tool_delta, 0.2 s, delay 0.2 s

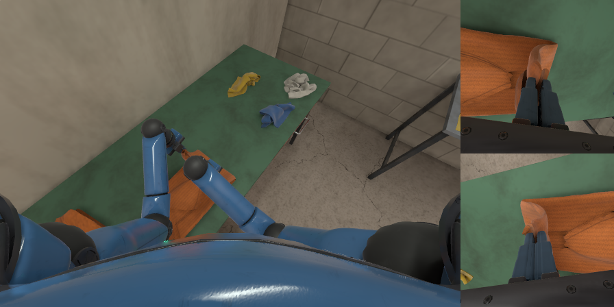R -59 718 298, 20 95 25, -59 32 -74, 4. L -219 718 432, 18 96 23, 59 -29 75, 8. Base. Head 0 60. Camera 1749, 0 87 50, 100 0 0

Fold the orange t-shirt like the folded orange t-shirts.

R500500500500500500496 L500500500500500500498 B454536499
